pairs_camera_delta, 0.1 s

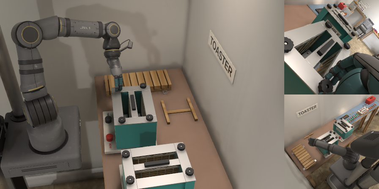R -94 -35 1322, 0 76 65, 15 65 -75, 24, tips 13 21 104, 18 58 106, 4 57 105. Base. Camera 1009, 0 -76 -65

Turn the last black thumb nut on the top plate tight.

position x=-1 y=+1 z=+0 rotation rx=+0.1 ry=-23.0 rz=-19.2 grip=+9 thumb thumb_x=+0 thumb_y=-4 thumb_z=+0 index index_x=+0 index_y=+4 index_z=+0 middle middle_x=+0 middle_y=+5 middle_z=+0 | base forward=+0 left=+0 turn_left=+0.0
